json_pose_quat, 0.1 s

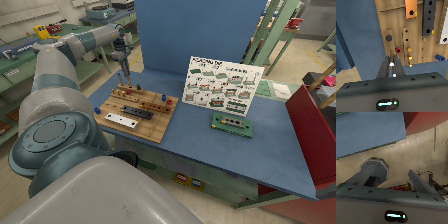R 439 -281 233, 0 0 -100, 0 -100 0, 128. L 500 775 155, 0 0 -100, -93 -38 0, 18. Base. Head 42 48. Camera 113 55 643, 49 44 -75, 67 -74 0
{"right": {"position": [0.439, -0.281, 0.233], "rotation": [0.001, 1.000, 0.000, -0.001], "gripper": 0.128}, "left": {"position": [0.500, 0.775, 0.155], "rotation": [0.000, 0.830, -0.558, 0.000], "gripper": 0.018}, "base": [0.000, 0.000, 0.000], "head": [0.734, 0.844]}

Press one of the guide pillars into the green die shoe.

{"right": {"position": [0.439, -0.282, 0.233], "rotation": [0.000, 1.000, 0.000, -0.001]}, "left": {"position": [0.509, 0.746, 0.197], "gripper": 0.000}}
